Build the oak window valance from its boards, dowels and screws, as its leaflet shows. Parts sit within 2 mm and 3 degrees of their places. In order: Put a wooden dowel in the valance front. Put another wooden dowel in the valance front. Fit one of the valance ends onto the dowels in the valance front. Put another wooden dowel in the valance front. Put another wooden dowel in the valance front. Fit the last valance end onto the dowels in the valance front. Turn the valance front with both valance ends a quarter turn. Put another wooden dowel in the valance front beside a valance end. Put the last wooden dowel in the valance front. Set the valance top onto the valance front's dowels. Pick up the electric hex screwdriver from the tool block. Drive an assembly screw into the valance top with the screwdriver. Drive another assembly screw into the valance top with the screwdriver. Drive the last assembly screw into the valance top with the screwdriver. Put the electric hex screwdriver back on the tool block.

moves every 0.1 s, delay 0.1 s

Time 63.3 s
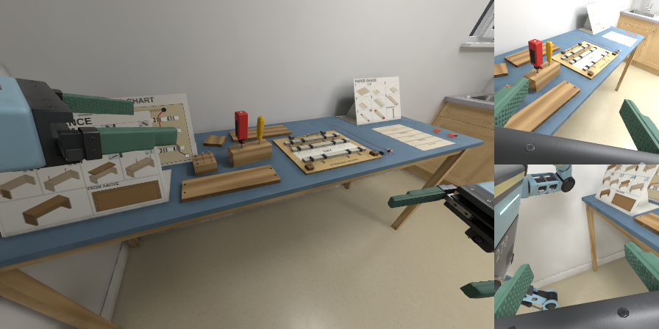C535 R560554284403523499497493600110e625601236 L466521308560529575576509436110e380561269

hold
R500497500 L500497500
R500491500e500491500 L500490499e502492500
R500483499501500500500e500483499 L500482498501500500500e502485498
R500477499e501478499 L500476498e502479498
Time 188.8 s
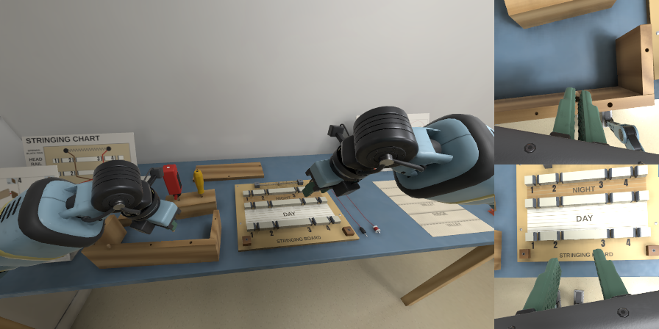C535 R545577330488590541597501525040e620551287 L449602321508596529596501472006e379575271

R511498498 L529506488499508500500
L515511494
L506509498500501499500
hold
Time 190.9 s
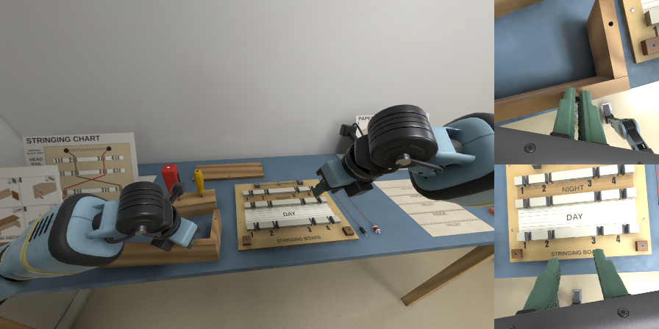C535 R550576329490590542597500522040e624550283 L460610317512595529593500462006e384580274

hold
hold
L499507499
L499502500
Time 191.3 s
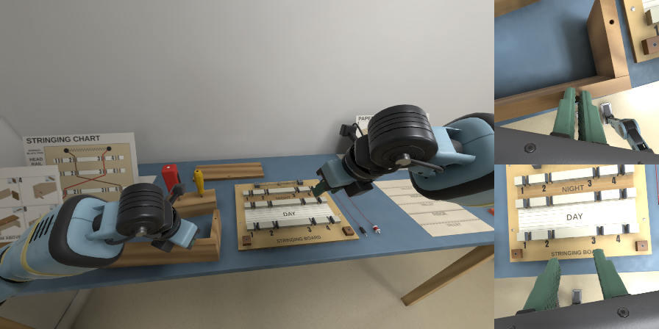C535 R550576329490590542597500522040e624550283 L460611316512595529593500462006e384580274

hold
hold
L500500500
hold
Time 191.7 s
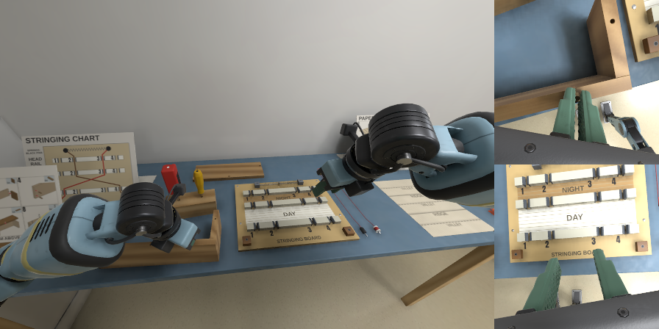C535 R550576329490590542597500522040e625550283 L460611316511595528593500462006e385580274

L500500500499500501514
hold
L500500500500500500500
hold
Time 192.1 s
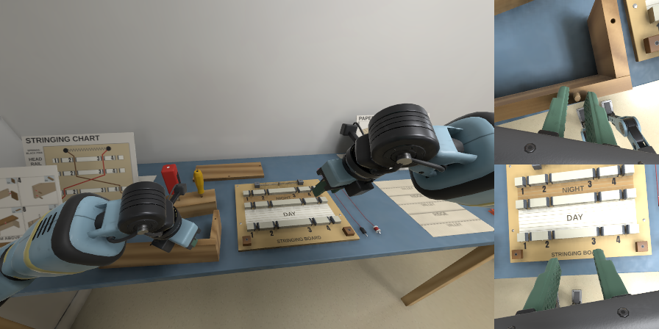C535 R550576329490590542597500522040e625550283 L460611316510596527593501462020e385579274

hold
L500495500496499501500
L500490500493500503500
L501489500492500503500e507484513
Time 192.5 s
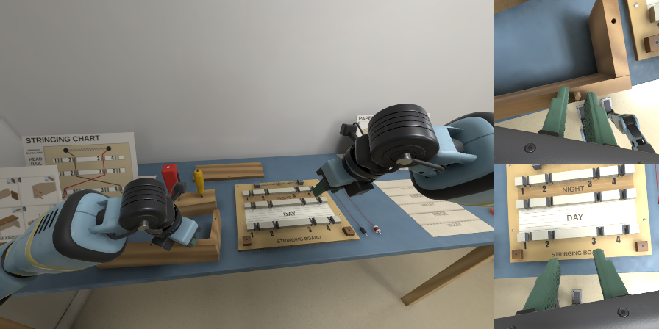C535 R550576329490590542597500522040e625550283 L460609316509597524593500463020e386579275

L500491500491500503500e505480512
L499494500e504486508
L500498500498500501500
hold
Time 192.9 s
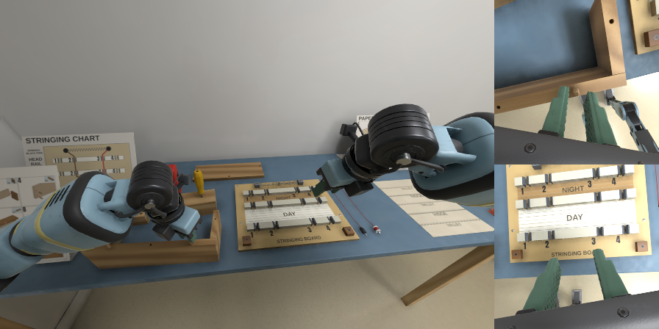C535 R550576329490590542597500522040e624550283 L460606316506599515593500462020e388572279

hold
L500501500496500501480e502492504
L500502500492500503500e504485508
L500504500491500504500e506484509
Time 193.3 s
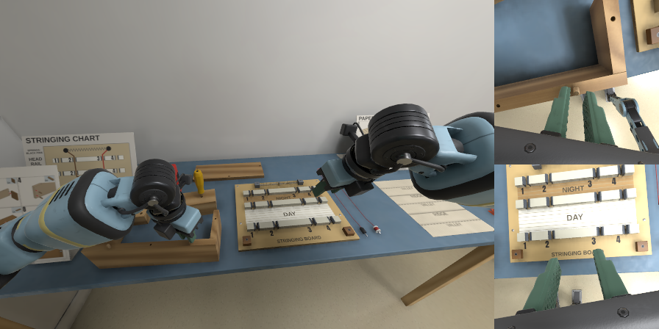C535 R550576329490590542597500522040e625550283 L460606316503600508593500463003e389569281

L500506500492500504500e506487508
L500509500495500502500e504494504
L500511500
L500513500
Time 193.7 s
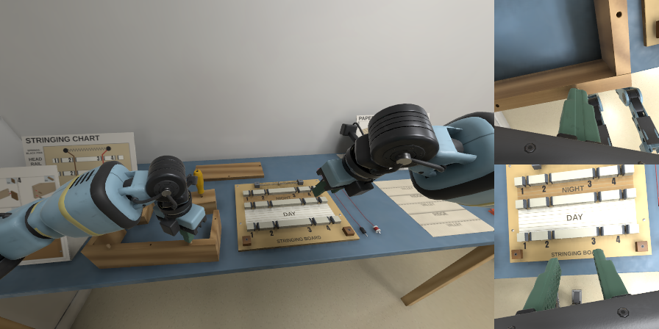C535 R550576330490590542597500522040e624550283 L460608316500600501593501462000e391566284

L500517500
L500520500
L500521500
L500520500
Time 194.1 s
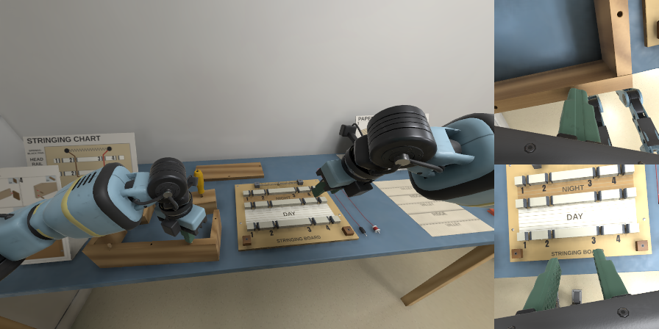C535 R550576330490590542597500522040e624550284 L460610317500600501593501462000e391566284

hold
L500519500
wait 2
L500505500
L500491500
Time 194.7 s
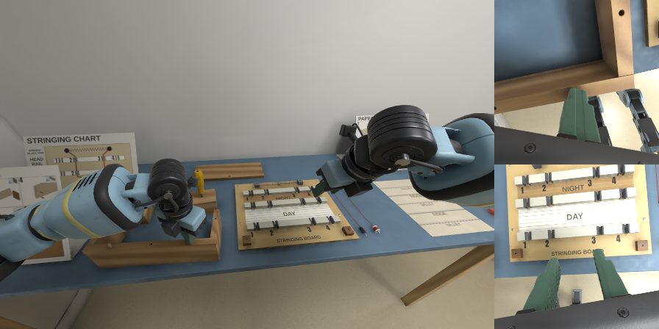C535 R550576330490590542597500522040e625550284 L460610316500600501593501462000e391567284

L500471500e500478504
L500453499e499461505
L500449499e500454504
L501450500e500453501
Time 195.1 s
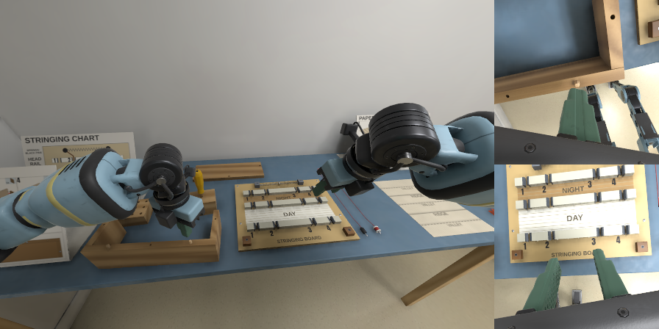C535 R550575329490590542597500522040e625550283 L460598316500600501593501462000e391557285

L501452500e502455499
L500455499e503457497
L500463499e504466497
L500471500e502475496
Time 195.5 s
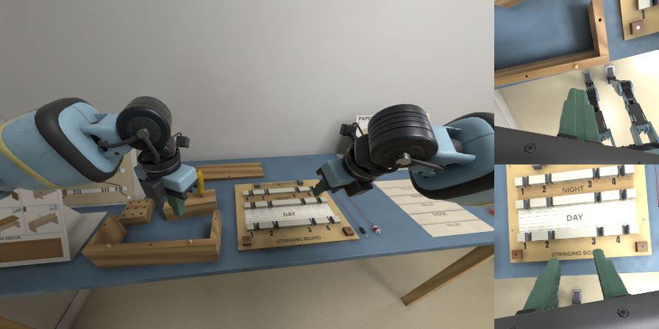C535 R550576329490590542597500522040e625550283 L460575316500600501593501463000e391534284

L500485500e502487498
Le502496500
hold
hold
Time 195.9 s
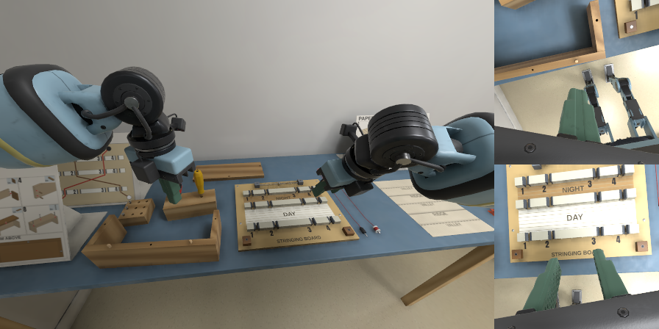C535 R550576329490590542597500522040e625550283 L460569316500600501593501463000e392531283

hold
hold
hold
L500501501
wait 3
B503501500
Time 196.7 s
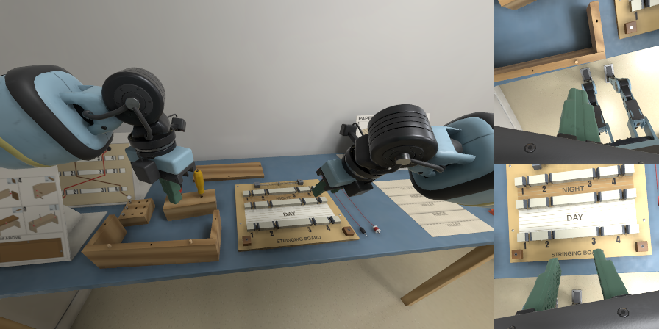C535 R550576330490590542597500522040e625550283 L460570316500600501593500463000e392531284

B511503500
B522505499
B534508499
B544511499
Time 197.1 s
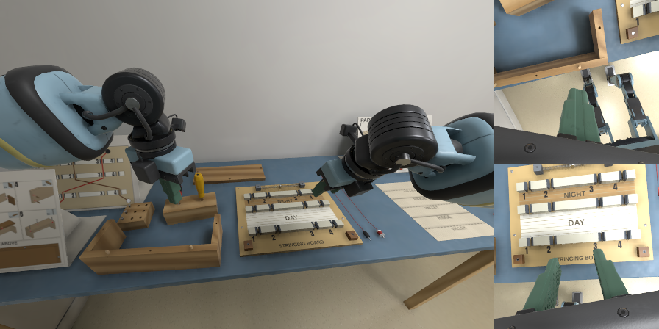C535 R549576330490590542597500522040e624550284 L460569316500600501593501463000e391531285

B552513498
B557514498
B560514498
B562514498
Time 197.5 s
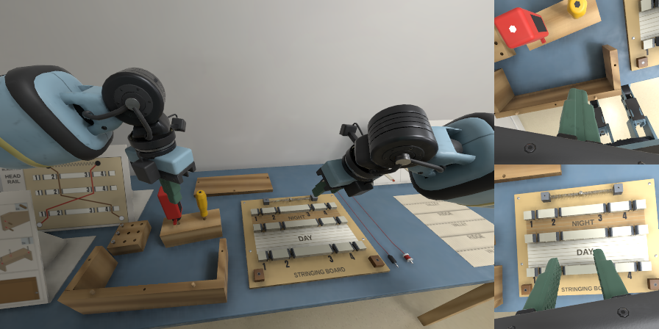C535 R550576330490590542597500522040e625550283 L460570316500600501593500463000e392531284

B561515498
B556514499
B550512499
B543510499
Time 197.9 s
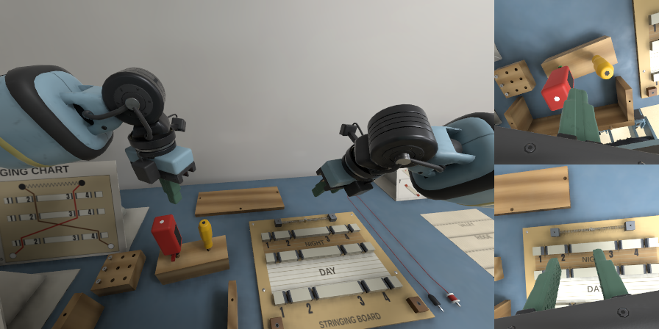C535 R550576329490591541597500522040e625550282 L460570316500600500593500463000e392531283

B534508498
B523506499
B512503500
hold
